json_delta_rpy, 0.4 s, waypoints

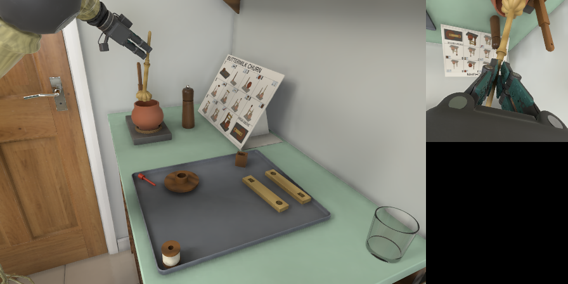R 771 -92 359, 79 3 -61, 18 94 28, 9. Base. Camera 235 -982 521, 63 62 -46, 71 -70 3

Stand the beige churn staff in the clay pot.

{"arm": {"position": {"x": 8.9, "y": 48.9, "z": -5.8}, "rotation": {"roll": -17.4, "pitch": -0.4, "yaw": 16.2}, "grip": 0.00}}
